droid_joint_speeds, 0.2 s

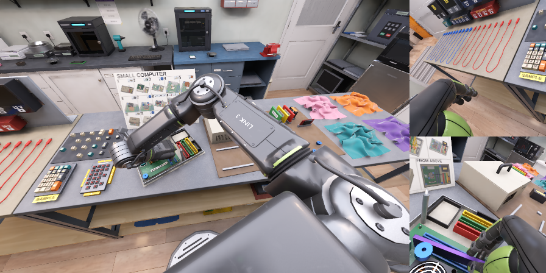R joints 95 -1 -119 87 -103 102 -4, 481 -51 68, 27 -7 -96, 12 -99 10, 2, tips 15 38 125, 24 54 126, 6 56 125, -10 43 56, -22 42 51. L joints -11 66 40 129 55 -104 48, 349 470 219, 0 0 -100, -82 -57 1, 96, tips 15 12 123, 21 -106 124, 4 -106 125, -13 -107 122, -28 -104 102. Torso joints 463. Base. Head -28 48. Camera 92 -34 571, 59 -32 -74, -47 -88 0

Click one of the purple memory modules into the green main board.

[0.00, 0.00, -0.01, 0.00, -0.01, -0.01, 0.00, 1.00, 0.000, 0.000, 0.000, 0.000, 0.000, 0.000, 0.000, 0.000, 0.000, 0.000, 0.000, 0.000, 0.000, 0.000, 0.000, 0.00, 0.00, 0.00, 0.00, 0.00, 0.00, 0.00, 0.00, 0.000, 0.000, 0.000, 0.000, 0.000, 0.000, 0.000, 0.000, 0.000, 0.000, 0.000, 0.000, 0.000, 0.000, 0.000, 0.000, 0.000, 0.000, 0.00, 0.00, 0.00]
